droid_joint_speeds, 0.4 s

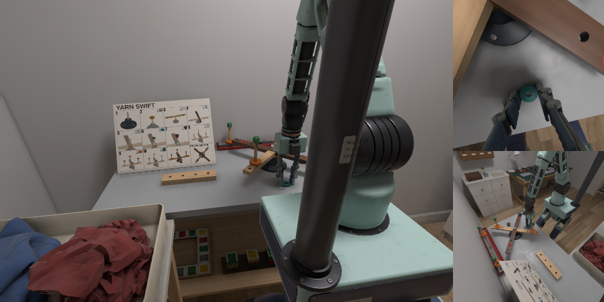R joints -1 27 -4 135 6 19 -8, 366 -15 22, 0 0 -100, -1 -100 0, 33. Torso joints 342. Base. Camera -299 287 487, 89 -11 -44, -14 -99 -3

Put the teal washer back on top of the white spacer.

[-0.02, -0.05, -0.02, 0.00, -0.01, 0.05, 0.02, 0.82, 0.000, 0.000, 0.000, 0.000]
